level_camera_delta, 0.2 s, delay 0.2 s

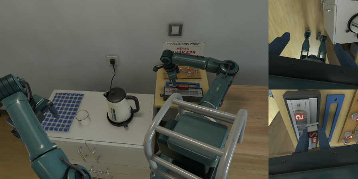R 177 826 797, 25 97 3, -8 -1 100, 22. L -358 534 326, 0 100 0, 48 0 88, 110. Base. Camera 934, -6 74 67, 100 8 0

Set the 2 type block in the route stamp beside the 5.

R501508469499524501478 L500500500 B500500500
